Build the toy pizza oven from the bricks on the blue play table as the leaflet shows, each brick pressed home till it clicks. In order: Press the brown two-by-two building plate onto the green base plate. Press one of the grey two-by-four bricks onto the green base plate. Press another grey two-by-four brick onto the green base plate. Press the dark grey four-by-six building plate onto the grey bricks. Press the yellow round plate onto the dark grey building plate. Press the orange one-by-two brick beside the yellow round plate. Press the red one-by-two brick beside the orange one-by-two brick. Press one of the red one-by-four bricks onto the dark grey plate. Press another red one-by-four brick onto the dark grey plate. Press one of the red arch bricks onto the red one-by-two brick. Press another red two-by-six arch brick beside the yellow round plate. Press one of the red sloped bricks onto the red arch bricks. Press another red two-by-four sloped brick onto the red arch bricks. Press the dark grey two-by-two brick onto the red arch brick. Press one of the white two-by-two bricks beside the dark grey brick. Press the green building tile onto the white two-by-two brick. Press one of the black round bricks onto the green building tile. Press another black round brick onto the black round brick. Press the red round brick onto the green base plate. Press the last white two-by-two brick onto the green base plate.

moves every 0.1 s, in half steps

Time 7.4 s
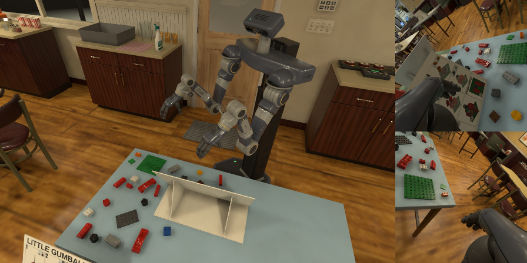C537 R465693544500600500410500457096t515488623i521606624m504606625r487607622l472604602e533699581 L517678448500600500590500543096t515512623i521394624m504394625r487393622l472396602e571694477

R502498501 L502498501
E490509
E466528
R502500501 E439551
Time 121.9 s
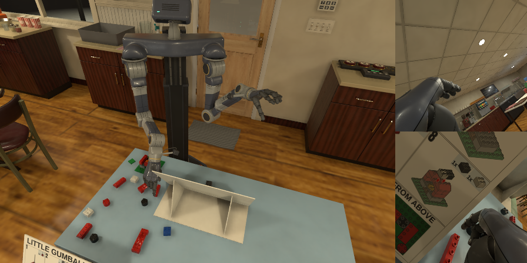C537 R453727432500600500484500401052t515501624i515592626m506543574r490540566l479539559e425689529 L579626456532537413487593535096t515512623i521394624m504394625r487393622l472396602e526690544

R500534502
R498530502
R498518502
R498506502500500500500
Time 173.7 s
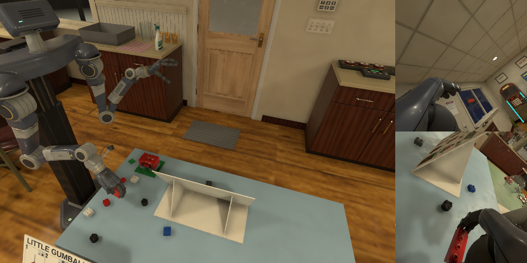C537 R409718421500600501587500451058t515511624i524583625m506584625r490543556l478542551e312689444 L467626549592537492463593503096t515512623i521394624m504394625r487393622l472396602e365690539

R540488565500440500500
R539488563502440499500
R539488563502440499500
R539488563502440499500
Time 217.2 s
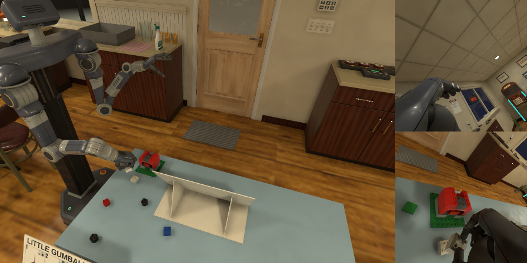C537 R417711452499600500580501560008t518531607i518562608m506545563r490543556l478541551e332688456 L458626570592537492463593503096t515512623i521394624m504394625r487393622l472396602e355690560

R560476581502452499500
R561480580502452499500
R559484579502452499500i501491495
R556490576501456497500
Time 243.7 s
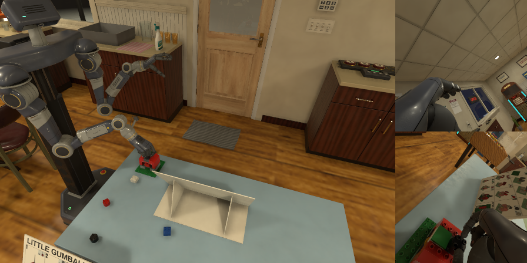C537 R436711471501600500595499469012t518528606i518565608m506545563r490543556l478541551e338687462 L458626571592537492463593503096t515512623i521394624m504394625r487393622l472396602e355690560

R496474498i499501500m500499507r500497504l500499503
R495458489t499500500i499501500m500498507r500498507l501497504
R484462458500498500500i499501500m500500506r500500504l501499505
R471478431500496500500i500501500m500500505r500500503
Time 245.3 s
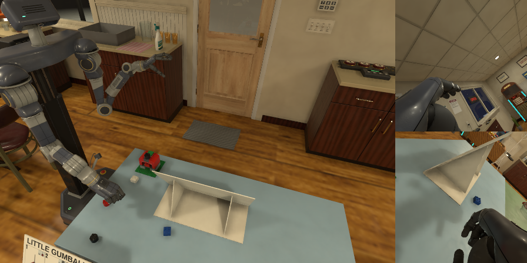C537 R409716406500600500598500478012t517528606i518566608m506543574r490541566l478539559e327689456 L458626570592537492463593503096t515512623i521394624m504394625r487393622l472396602e355690560

R462522408498496501500
R462522408498496501500
R462522408500496500500
R462522408500496500500
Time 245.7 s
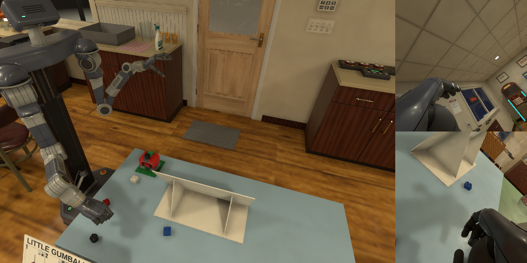C537 R400722383500600501598500482012t517528606i518566608m506543574r490541566l478539559e332687448 L458626570592537492463593503096t515512623i521394624m504394625r487393622l472396602e355690560

R464526416
R470530429497498499500
R479530454497498499500
R489528479
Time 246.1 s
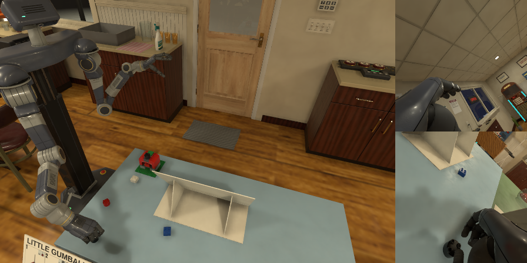C537 R394729370500600500599500483012t517528606i518566608m506543574r490541566l478539559e335684440 L458626570592537492463593504096t515512623i521394624m504394625r487393622l472396602e355690560

R497518495
hold
R499498503500500500500
hold
hold
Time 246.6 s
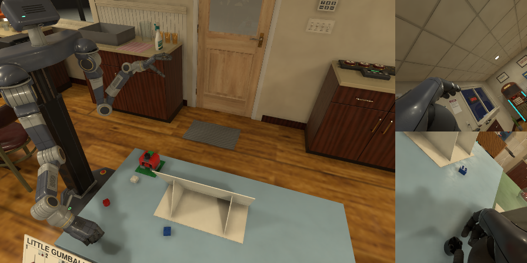C537 R394730369500600500599500483012t517528606i518566608m506543574r490541566l478539559e335684439 L458626570592537492463593503096t515512623i521394624m504394625r487393622l472396602e355690560

R500506500
R498512501
R498514501
R499512503
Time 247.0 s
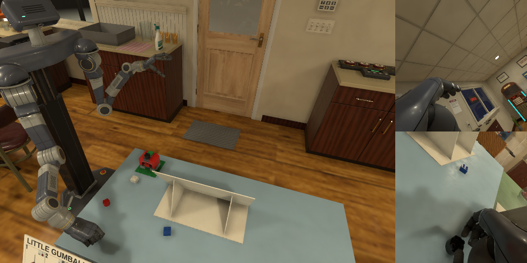C537 R394733369500600500599500483012t517528606i518566608m506543574r490541566l478539559e335684439 L458626570592537492463593503096t515512623i521394624m504394625r487393622l472396602e355690560

R498506501
hold
hold
Rt500504500i500496500
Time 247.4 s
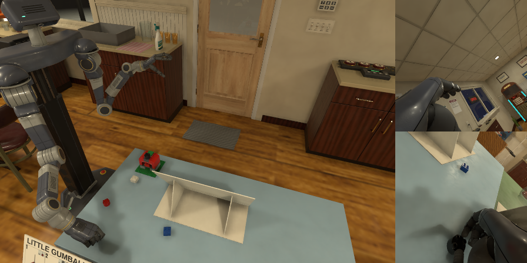C537 R394734369500600500599500483012t517528606i518566608m506543574r490541566l478539559e335684439 L458626570592537492463593503096t515512623i521394624m504394625r487393622l472396602e355690560

Rt500505500i500495500
hold
Ri500495500
Rt500499499i500498499
Rt501502498i501495497m500500498r500500498l501500499
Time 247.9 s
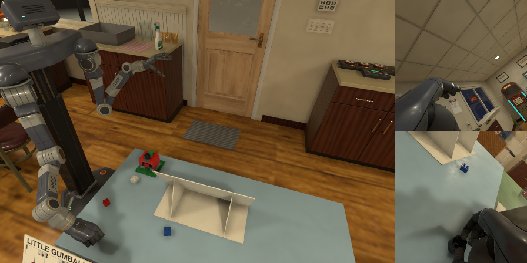C537 R394734369500600500599500483007t517530607i518562609m506543574r490541566l478539559e335684439 L458626570592537492463593503096t515512623i521394624m504394625r487393622l472396602e355690560

Rt501506497i501493496m500500497r500500497l501500497
Rt501507497m500500497
Rt501508497i502492497m500500497r500500497
Rm500500497r500500497l500500498
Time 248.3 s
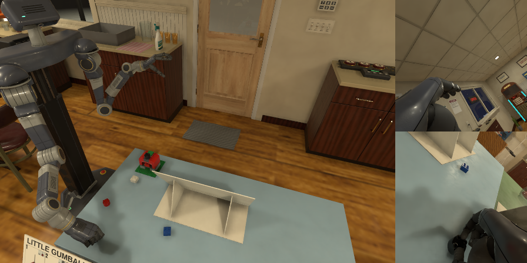C537 R394734369500600500599500483007t518531606i518562608m507543570r490541562l479539556e335684439 L458626570592537492463593503096t515512623i521394624m504394625r487393622l472396602e355690560

Rm500500497l500500498
Rt500507497m500500497r500500497l500501498
Rt500504498i500495498m500500497l501501498
Rm500500497r500501497l500501498
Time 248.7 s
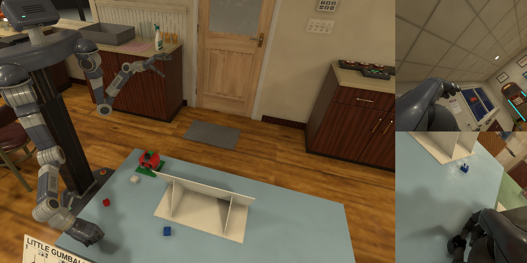C537 R394734369500600500599500483007t518531607i519562608m507543567r490541559l479540554e335684439 L458626570592537492463593503096t515512623i521394624m504394625r487393622l472396602e355690560

Rm500501498
R499500503r499501499l500501499
Rr499501500
hold
hold
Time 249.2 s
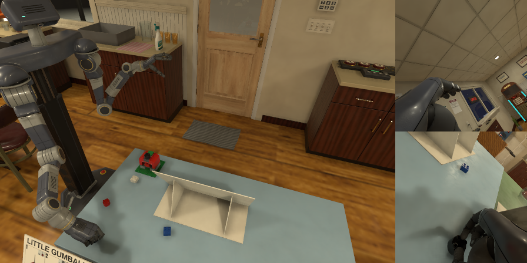C537 R394734370500600500599500483008t518531607i518562608m507544564r490542558l479541552e335684439 L458626570592537492463593503096t515512623i521394624m504394625r487393622l472396602e355690560

R504480514
R509460530t500505498i501494497m500501499r500501499
R519454554500502500500l500500499
R531460580500504500500
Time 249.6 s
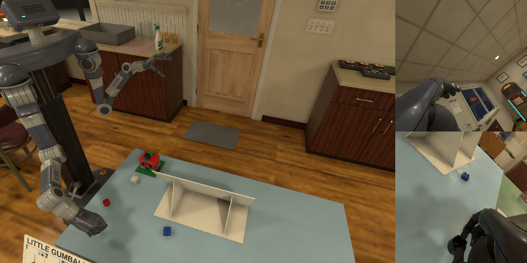C537 R397727376500600500599500483008t518531607i518562608m507545564r490543557l479541552e333685444 L458626570592537492463593503096t515512623i521394624m504394625r487393622l472396602e355690560

R536466595500504500500t500506497i501493497m500500499r500500499
R538470599500504500500t500507496i501492496
R538472599500504500500t500508496
R538472599i502491495
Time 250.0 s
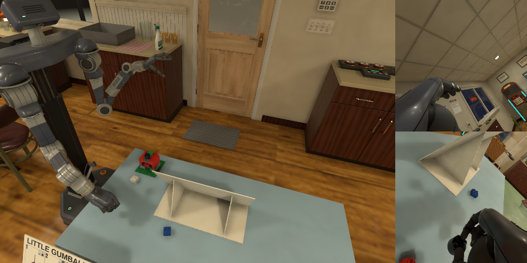C537 R407720400500600499598500479008t518531607i518562608m507545563r490543556l478541551e328689454 L458626570592537492463593503096t515512623i521394624m504394625r487393622l472396602e355690560

R538472599502504499500
R539472601
R539472601501504502500
R538472599501504502500
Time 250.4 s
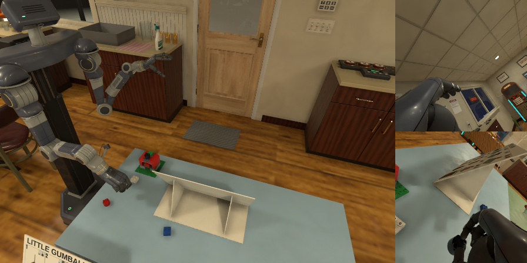C537 R414714420500600500597500477008t518531607i518562608m507545563r490543556l478541551e325689458 L458626570592537492463593503096t515512623i521394624m504394625r487393622l472396602e355690560

R538472599502504499500
R538470599502504499500
R538472599500504500500
R538472599500504500500
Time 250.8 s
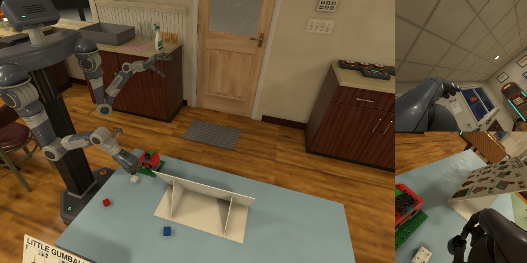C537 R423708441500600500597500474008t518531607i518562608m507545563r490543556l478541551e328689459 L458626570592537492463593503096t515512623i521394624m504394625r487393622l472396602e355690560

R538472599500504500500
R537472597502504499500
R535474594502504499500
R531480584500504500500
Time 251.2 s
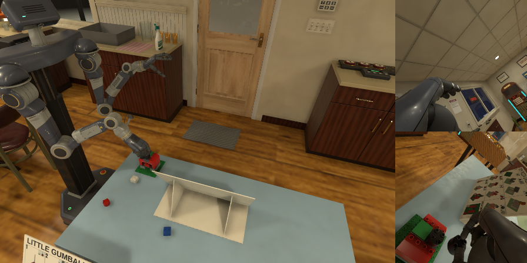C537 R433702465500600500596500470008t518531607i518562608m507545563r490543556l478541551e338687460 L458626571592537492463593503096t515512623i521394624m504394625r487393622l472396602e355690560

R522500557
R512516530
R503514512
hold
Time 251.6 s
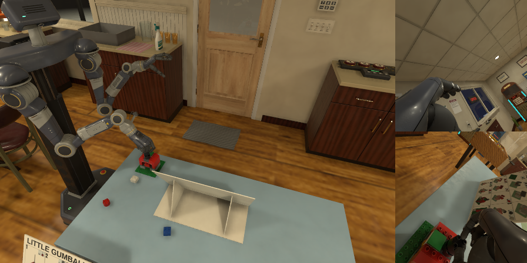C537 R436704472500600500595500470008t518531607i518562608m507545563r490543556l478541551e341685462 L458626571592538492463593503096t515512623i521394624m504394625r487393622l472396602e355690560

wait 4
R499498498
hold
hold
hold
R499502498500502500500
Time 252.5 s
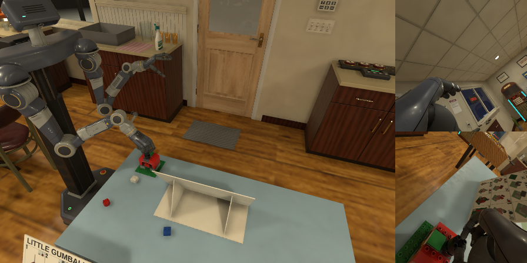C537 R436704471500600500595500470008t518531607i518562608m507545563r490543556l478541551e341686462 L458626571592537492463593503096t515512623i521394624m504394625r487393622l472396602e355690560

R499506498500504500500
R497506499
R497506499
hold
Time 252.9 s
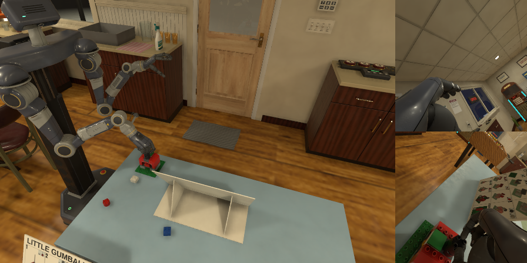C537 R436706471500600500595500468008t518531607i518562608m507545563r490543556l478541551e341686462 L458626571592537492463593503096t515512623i521394624m504394625r487393622l472396602e355690560

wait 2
R497504499
R497508499
R497512499
R497514499
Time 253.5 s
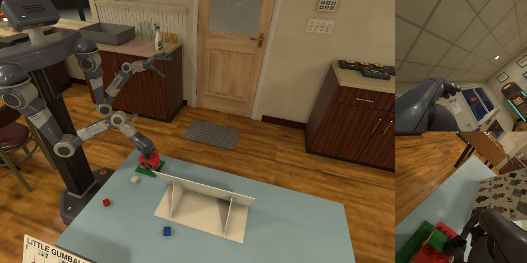C537 R436706471500600500595500468008t518531606i518562608m507545563r490543556l478541551e341686462 L457625571592537492463593503096t515512623i521394624m504394625r487393622l472396602e355690560

R497518499
R497520499
R496520498
R496524498
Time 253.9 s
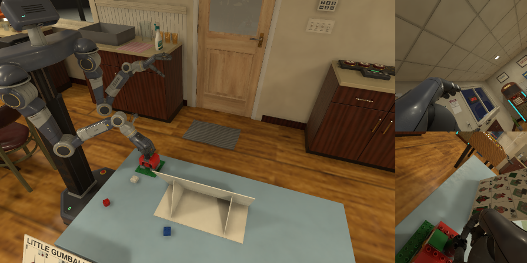C537 R436707471501600500595499468008t518531606i518563608m507545563r490543556l478541551e340686462 L457626571592537492463593503096t515512623i521394624m504394625r487393622l472396602e355690560

hold
hold
R499522498
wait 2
R497526499
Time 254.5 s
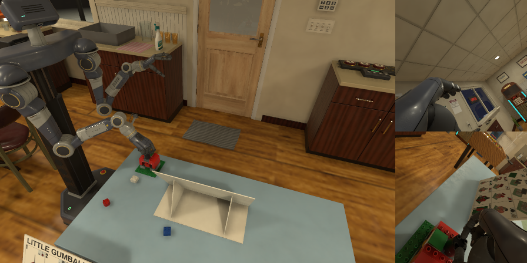C537 R436707471501600500595499468008t518531605i518563607m507545563r490543556l478541551e340686462 L457625571592537492463593503096t515512623i521394624m504394625r487393622l472396602e355690560

R497530499
R497530499
hold
hold
R497514499t500504499i500495499
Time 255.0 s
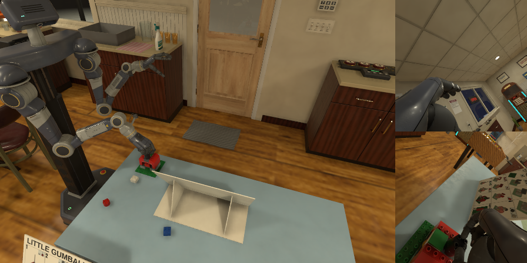C537 R436707471502600501595498468008t518531605i518563607m507545563r490543556l478541551e340686462 L457625571592537492463593503096t515512623i521394624m504394625r487393622l472396602e355690560

R497500499t500501500i500499500
R497496499t500498500i500501500
R497494499i500502500
Rt500498500
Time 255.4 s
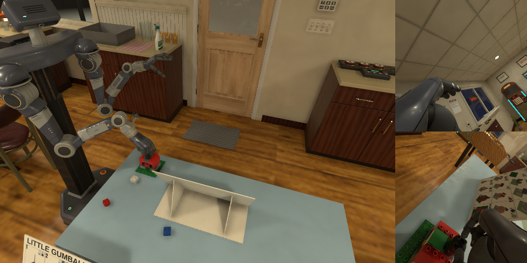C537 R436706471500600500595500468010t518529606i518564607m507545563r490543556l478541551e341686462 L458626571592538492463593503096t515512623i521394624m504394625r487393622l472396602e355690560

R496490500t500499500i500502500m500499503r500499502l500499501
R495474496500502500500m500499506r500497503l500499503
R491460489500506500500t500499500i500502500r500498506
R473462465500512500500t500499501m500500506l501499505
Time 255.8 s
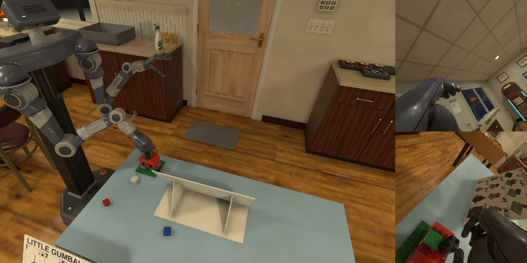C537 R434700470500600500594500465012t518528606i518566607m507544568r490540561l478540554e342685462 L458626571592538492463593503096t515512623i521394624m504394625r487393622l472396602e355690560

R455476439500518500500m500500506r500500503
R444502424500522500500r500500502l500500503
R440522419500524500500r500500502l500500502
R441534421500524500500r500500502l500500502
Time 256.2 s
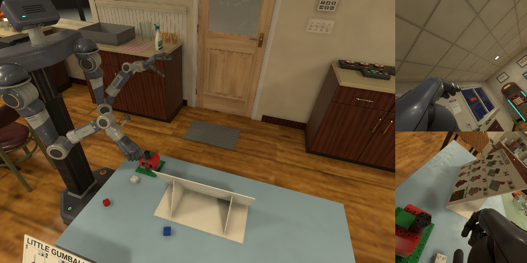C537 R422702453500600500586500450013t518528607i518567607m507544574r490540564l478540558e333688461 L458626571592537492463593503096t515512623i521394624m504394625r487393622l472396602e355690560

R444540424500524500500r500500502
R445542426500524500500r500500502
R444542424500524500500
R444544424498524501500
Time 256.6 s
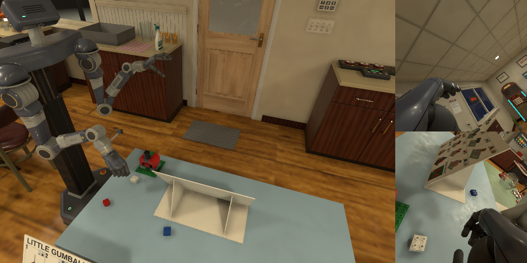C537 R412710438500600501577500437013t518527607i518567607m507544574r490540566l478539559e319690462 L458626571592538492463593503096t515512623i521394624m504394625r487393622l472396602e355690560

R445544426498524501500
R445544426500524500500
R446546428499524498500
R450548435497522499500
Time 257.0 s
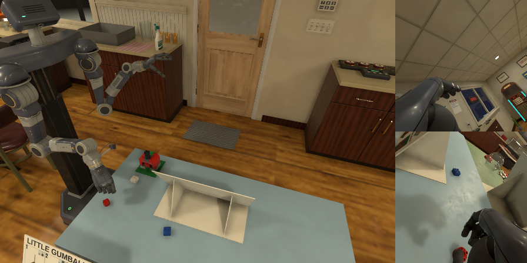C537 R398722420500600500563500422013t518527607i518567607m507544574r490540566l478540559e310690465 L458626570592537492463593503096t515512623i521394624m504394625r487393622l472396602e355690560

R458546444498518501500
R472540463500514500500
R487534482500508500500
R495520496
